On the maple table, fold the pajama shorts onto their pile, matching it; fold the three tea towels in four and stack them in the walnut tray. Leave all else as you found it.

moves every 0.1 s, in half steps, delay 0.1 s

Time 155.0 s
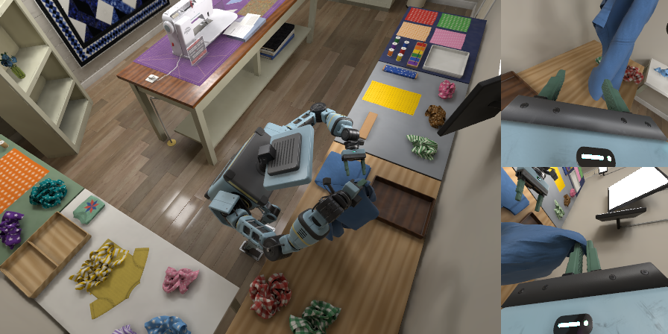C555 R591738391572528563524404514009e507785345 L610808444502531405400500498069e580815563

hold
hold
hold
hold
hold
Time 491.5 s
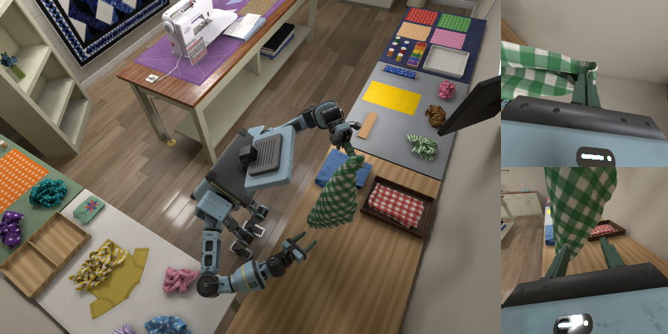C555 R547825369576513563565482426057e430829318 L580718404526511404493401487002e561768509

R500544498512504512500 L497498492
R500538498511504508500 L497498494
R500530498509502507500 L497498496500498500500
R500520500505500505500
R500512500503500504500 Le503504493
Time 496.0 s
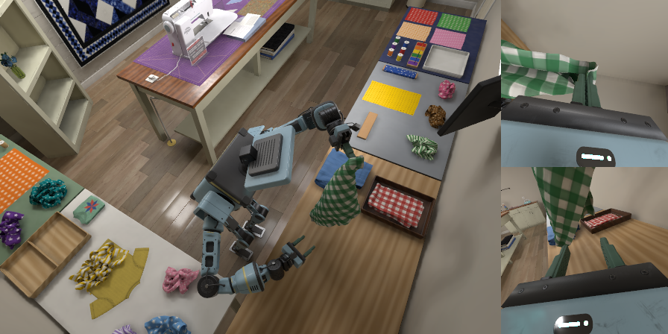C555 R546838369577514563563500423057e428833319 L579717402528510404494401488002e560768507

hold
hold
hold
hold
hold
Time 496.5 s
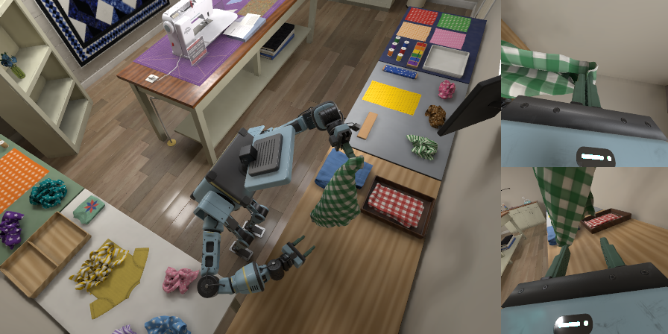C555 R546838369577514563563500423057e428833319 L579717402528510404494401488002e560768507

hold
hold
hold
hold
hold
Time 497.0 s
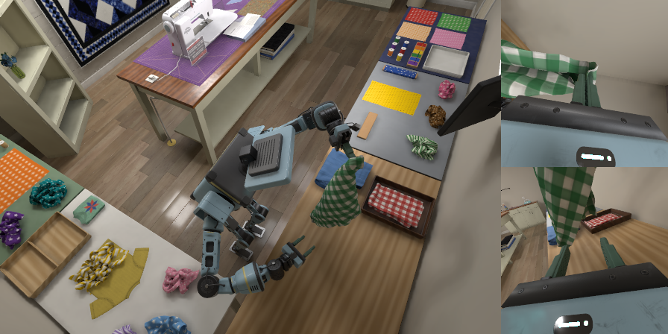C555 R546838369577514563563500423057e428833319 L579717402528510404494401488002e560768507

hold
hold
hold
hold
hold
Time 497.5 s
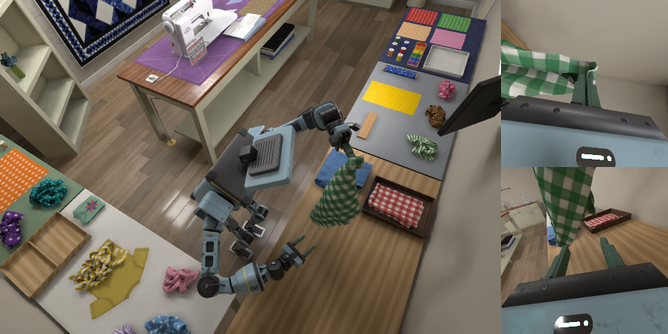C555 R546838369577514563563500423057e428833319 L579717402528510404494401488002e560768507

hold
R502500500 L500500498
R504500499500498500500 L498500498500502502500
R510502500500492502500 L493500497500504502500
R514502500500490502500 L491500497500504500500
R518502497500488502500e531502501 L489500496500504500500
R520502497500484500500 L487500494500506500500
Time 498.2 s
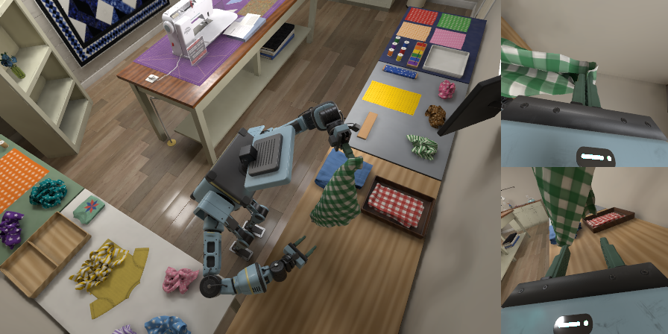C555 R549838369573514567568500426057e433835319 L578717402525511404494401488002e560768506

R522502499500482500500 L485500492502508500500
R524504498500482500497 L485502492502508502500
R526500498500480500500 L483500493500508502500
R526502498502480500500 L483498493498508500500
R526500498504480497500 L483500493500508500500
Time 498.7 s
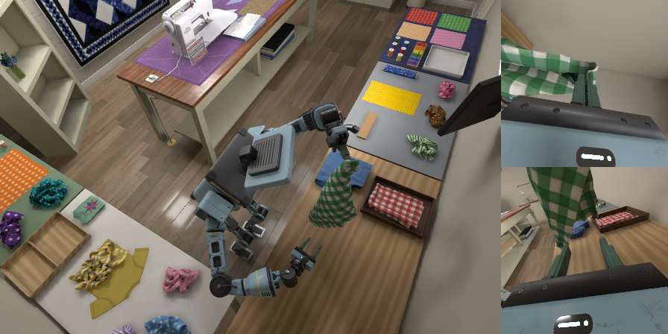C555 R555839368560514579580501439054e446838321 L573717400519511402494401487002e561769505

R526500498506480497500 L483500493500508500500
R526500498506480497500 L483500493500508500500
R526502498506482497500 L485500492498508500500
R524502496506484497500 L485498494498508500500
R522500497506486497500 L487498494500506500500
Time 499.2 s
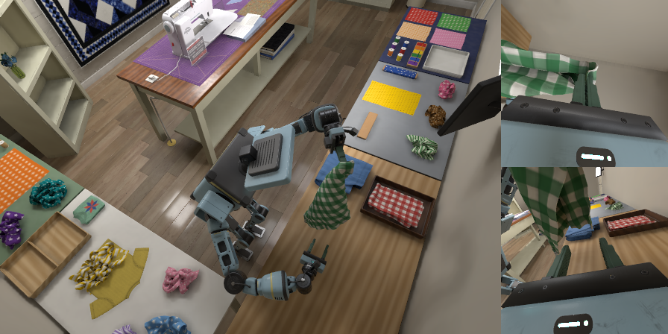C555 R562839368545508589589501455054e461841326 L569717398511511401493401488002e561770503

R518500497506488497500 L489500496500504500500
R514500498503490495497 L489500496500504500500
R510500498504492497500 L493500497
R508498501 L496500499500502500500
hold
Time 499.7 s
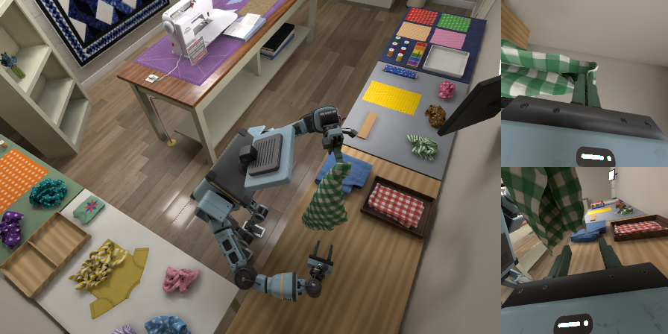C555 R566839367536504593593500464051e469841330 L566717397508511401492401488002e561770501

R500500500
hold
hold
hold
hold
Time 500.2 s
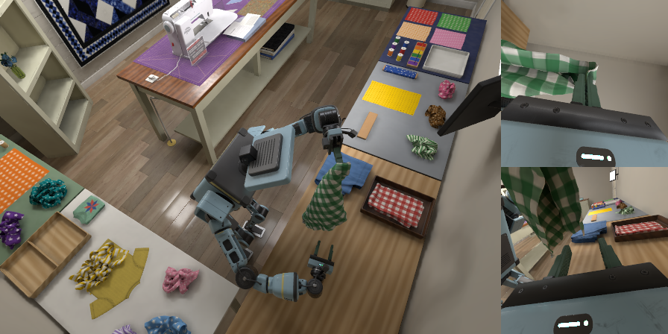C555 R566839367536503593593500464051e470841330 L566717397507511401492401489002e561770501

hold
hold
hold
hold
hold
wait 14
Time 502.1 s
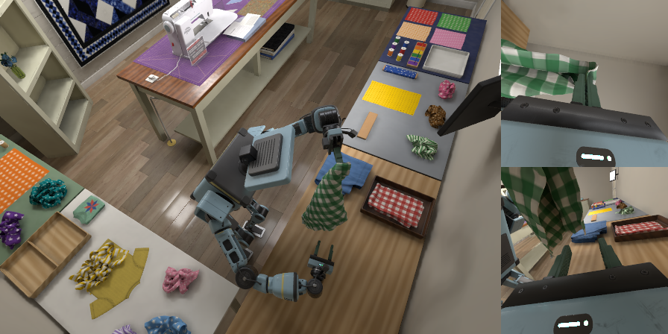C555 R566839367536503593593500464051e470841330 L566717397507511401492401489002e561770501

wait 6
R504498510
R509496519500500498493
R515494532
R518494540500500500496
R519494544
R517496542500500500497
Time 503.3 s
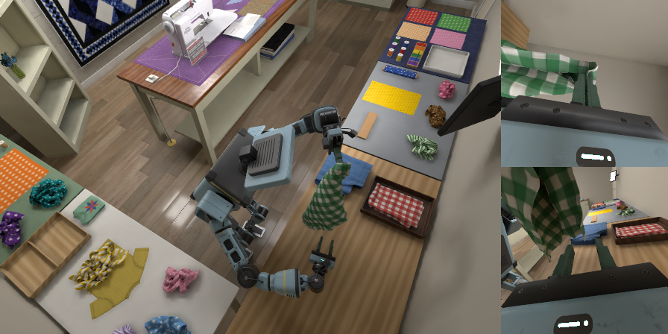C555 R569838373536503593593500464040e472842332 L566717397507511401492401489002e561770501

R516498536
R513500532500500500497
R511500531
R511502529
R510502527e511496504
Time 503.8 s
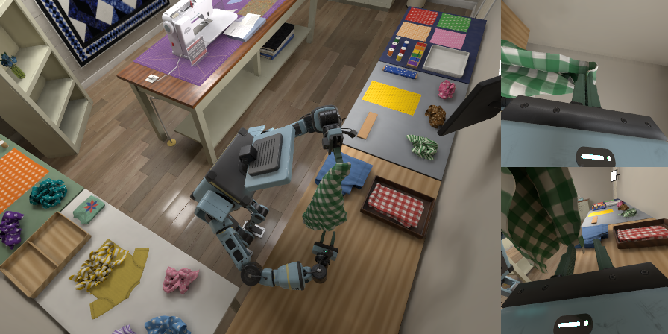C555 R573837383536503593593500464034e476842334 L566717397507511401492401489002e561770501

R510502523
R507500517
R504500512500500500497
R501500506
hold
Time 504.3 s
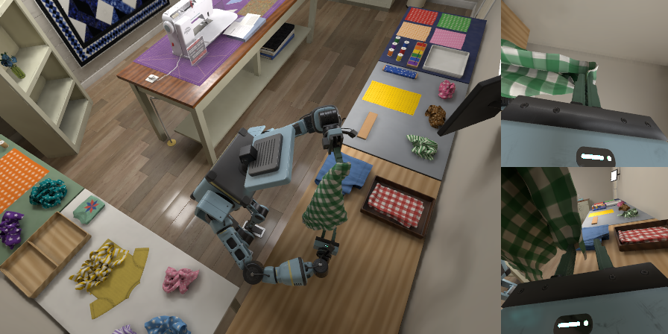C555 R575838389536504593593500464034e478842335 L566717397507511401492401489002e561770501

hold
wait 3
R500500500500500500492
hold
hold
hold
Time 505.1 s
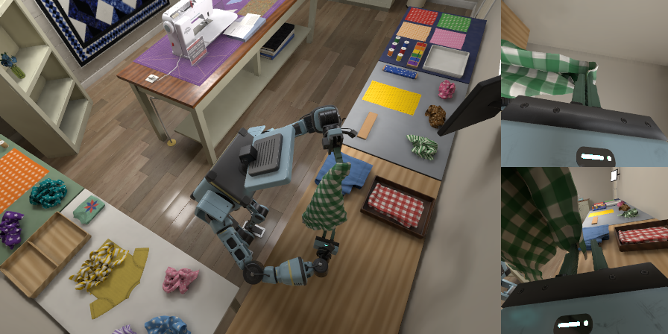C555 R575838389536504593593500464023e478842335 L566717397507511401492401489002e561770501

R500500500500500500486
hold
hold
hold
hold
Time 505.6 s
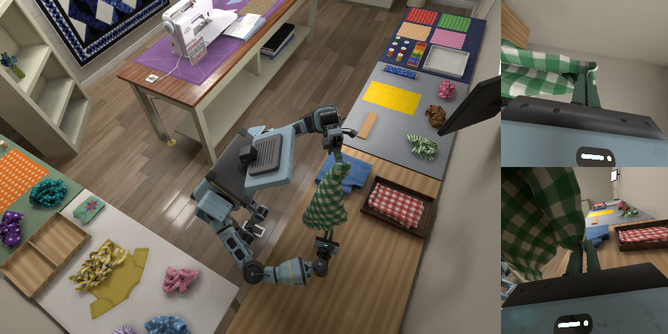C555 R575838389536504593593500464009e478842335 L566717397507511401492401489002e561770501

hold
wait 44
R500500500500500500495
hold
hold
hold
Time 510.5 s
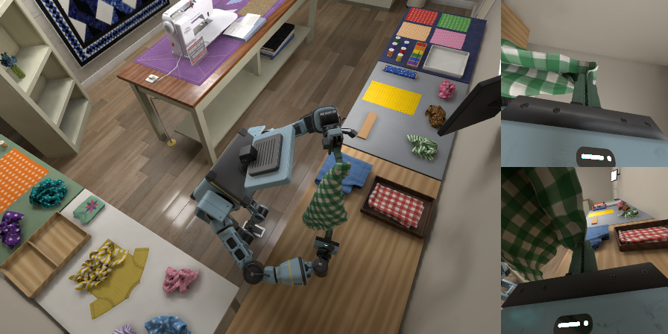C555 R575838389536504593593500464002e478842335 L566717397507511401492401489002e561770501

hold
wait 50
R497498496498502500500 L500502502
R495496493496504499500 L503506506500500502500
R490492487491506497500 L506510509502500502500
R487488482485508496500 L508516515504500501500
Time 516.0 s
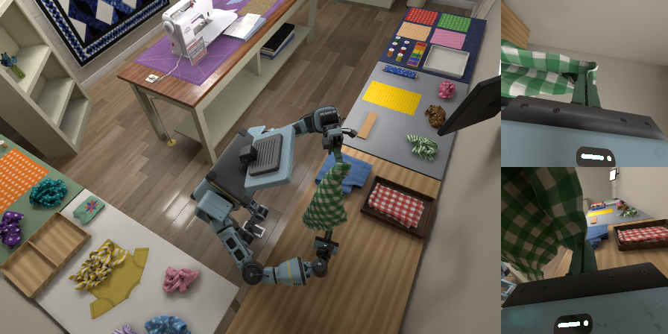C555 R574837388538505592593498462002e476841333 L566718397507511401493401488002e562771502

R482482475481512495500 L511522518506500501500
R479478471479516493500 L516526522509498503500
R474476466476518492500 L516530526511498502500
R472474462474518492500 L517534530511498504500
R469472458472520492500 L519538531511500504500e509512531
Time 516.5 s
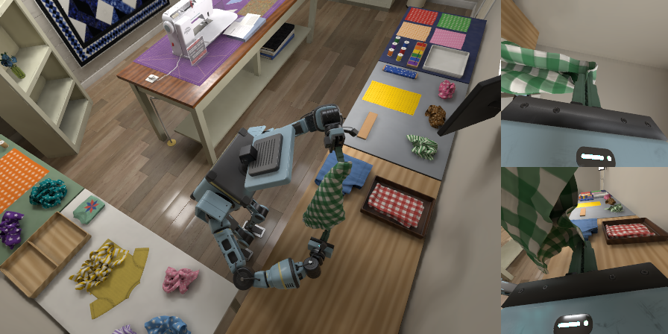C555 R569832380550520584586485452002e463833325 L570724403508518402494402481002e564774508

R469470458472520490500 L521540531511500502500
R467468457470520491500 L521540533511498502500
R466468455470522491500 L519542533513498504500
R466464453470522491500 L519544533513498504500
R466466455470520493500 L519544533513498504500
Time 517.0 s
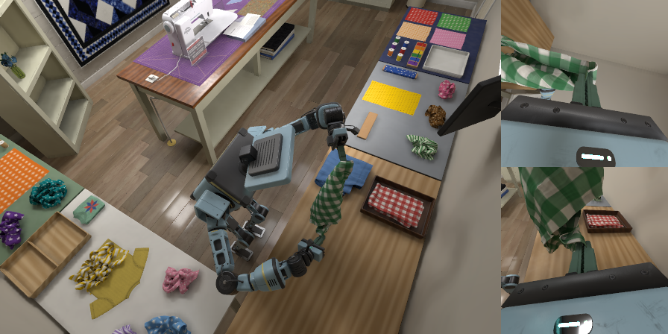C555 R560823368568535565574463443002e447821318 L576735412509528405498404471002e567779516

R469466456470518493500e448456492 L517544532513498504500
R469468458473518494500 L517544530512498502500
R472470462475516496500 L517544528512498502500
R472472466478514500500 L514542524512498502500
R475472468478512501500 L512544522512500502500
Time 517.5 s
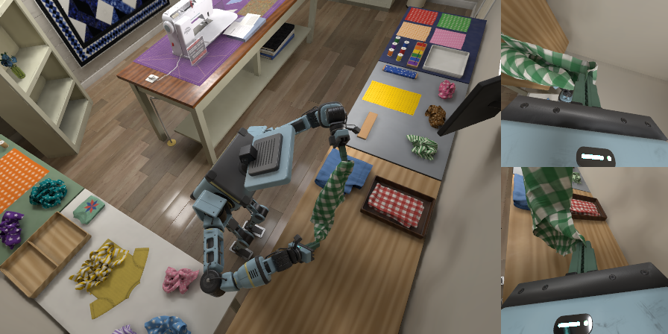C555 R552815358578544544562446443002e437813317 L580746419509538408500408462002e568782522

R473472470476510504500 L512546522511500502500e500514526
R473472470474510504500 L512552524512498502500
R471470468470510505500 L510554525513498504500
R471468468469510507500e486468504 L508558523513500504500
R471468468469510507500 L510562525515500504500
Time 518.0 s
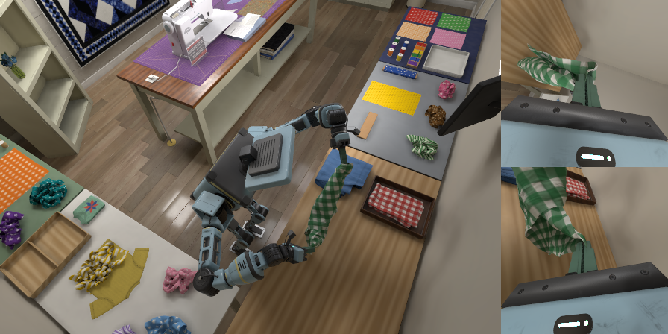C555 R545807349580555524559436451002e431807318 L583759426510548413503412452002e569787528

R471468468469510507500 L510564525514500502500
R471470468469510509500 L508562523514500502500
R473470470469510509500 L508560523515498504500
R473470472471508507500 L506558523513498504500
R476472475473508506500 L505554519511500502500e498516523
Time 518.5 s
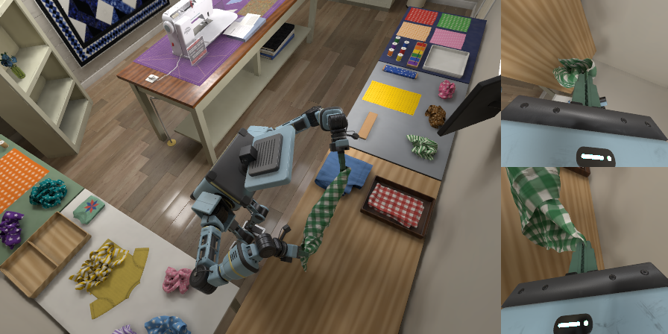C555 R537799341577564500560428466002e430800319 L585776432509559420505419441002e569793534

R478476479475506508500 L505550517511500502500e496512523
R481480483479506507500 L504542515511500502500
R485484484483504505500 L504534512508500501500
R490488489488502504500 L503522508506500501500
R493492493492502503500 L501514506
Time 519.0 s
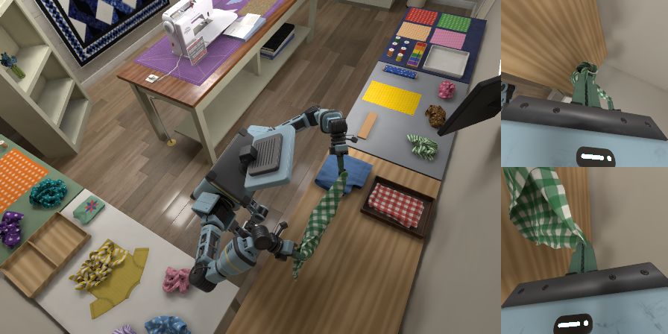C555 R531792335572567481563426479002e430795320 L587789437508566426507425434002e569797539

L501508504
hold
R500500500
hold
hold
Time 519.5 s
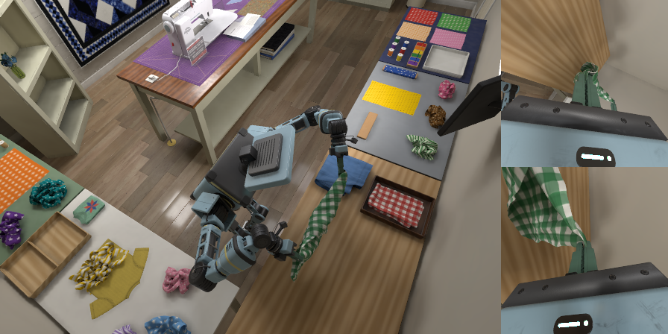C555 R530792334571567479564426480002e430795320 L587791437507567426507426433002e569798540

hold
hold
hold
hold
hold
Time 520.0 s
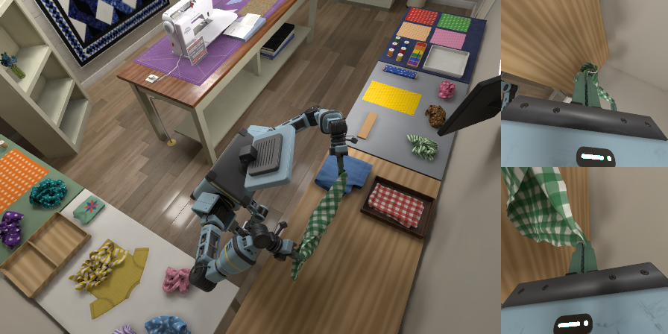C555 R530792334571567479564426480002e430795320 L587790437507567426507426433002e569798540

hold
hold
hold
hold
hold
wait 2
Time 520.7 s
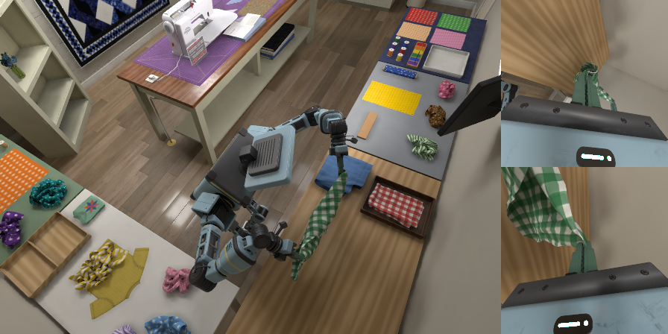C555 R530792334571567479564426480002e430795320 L587790437507567426507426433002e569798540

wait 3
R502496502498500498500 L500502498498498500500
R503488504497498496500 L499504496498496502500
R505478507499496496500 L499508496497496507500
R509470509499496494500 L499512494495494509500
R512462512497494492500 L499518492492492511500
R515456516496494490500 L498520490492490513500
